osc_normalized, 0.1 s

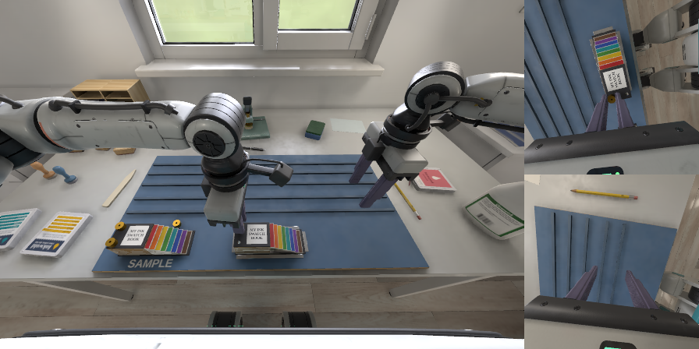R 418 -256 87, 0 0 -100, -100 -1 0, 66. L 331 52 79, 0 -1 -100, -100 10 0, 18. Base. Head 0 49. Camera 148 0 458, 66 0 -75, 0 -100 0

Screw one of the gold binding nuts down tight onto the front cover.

[0.000, 0.000, 0.000, 0.000, 0.000, 0.000, -0.04, -0.001, -0.003, 0.000, 0.005, 0.003, -0.339, 0.81, 0.000, 0.000, 0.000, 0.000, 0.000]
